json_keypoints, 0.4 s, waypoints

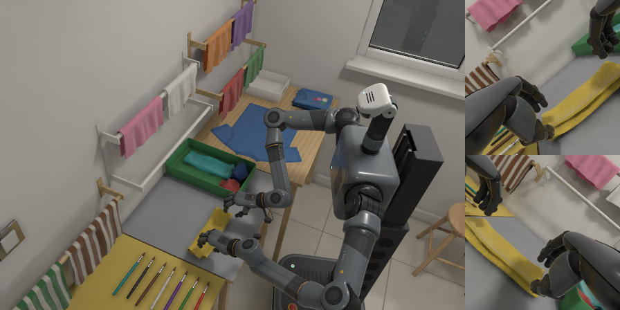R 499 30 73, 41 -7 -91, 90 -14 41, 35, tips 17 22 124, 26 73 124, 6 73 125, -15 73 121. L 562 201 71, 37 -18 -91, -82 39 -41, 35, tips 17 -21 124, 26 -72 125, 6 -73 124, -15 -73 121. Base. Camera 465 1039 1346, 4 -73 -68, -99 -12 7
{"right": {"points": [449.8, 38.3, 182.8, 474.1, 33.9, 62.2, 523.3, 26.2, 84.7], "thumb": [16.6, 21.5, 123.8], "index": [25.9, 72.7, 124.4], "middle": [5.6, 72.6, 124.8], "ring": [-14.9, 73.1, 120.7]}, "left": {"points": [516.8, 222.4, 180.0, 539.2, 211.7, 59.5, 584.3, 190.4, 82.1], "thumb": [16.7, -21.4, 123.6], "index": [25.8, -72.3, 124.8], "middle": [5.6, -73.0, 124.4], "ring": [-14.9, -73.0, 121.0]}, "base": [0.0, 0.0, 0.000]}

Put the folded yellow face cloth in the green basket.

{"right": {"points": [455.3, 39.8, 186.1, 474.9, 35.8, 64.4, 526.5, 24.7, 86.5], "thumb": [16.6, 19.1, 123.9], "index": [26.3, 73.1, 124.4], "middle": [5.6, 73.1, 124.7], "ring": [-15.3, 73.6, 120.7]}, "left": {"points": [522.2, 223.9, 183.1, 541.4, 213.9, 61.8, 586.0, 188.7, 83.8], "thumb": [16.8, -20.6, 123.6], "index": [26.3, -72.8, 124.8], "middle": [5.6, -73.5, 124.3], "ring": [-15.3, -73.4, 121.0]}, "base": [0.4, 0.1, 0.000]}
